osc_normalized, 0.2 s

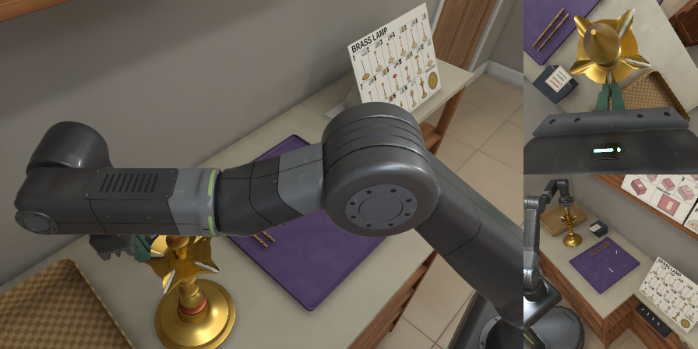R 649 316 257, -14 -15 -98, -73 68 0, 5. Base. Camera 265 489 835, 43 -54 -72, -78 -63 1

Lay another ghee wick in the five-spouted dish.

[0.006, 0.006, 0.002, 0.000, 0.000, 0.000, 0.89, 0.000, 0.000, 0.000]
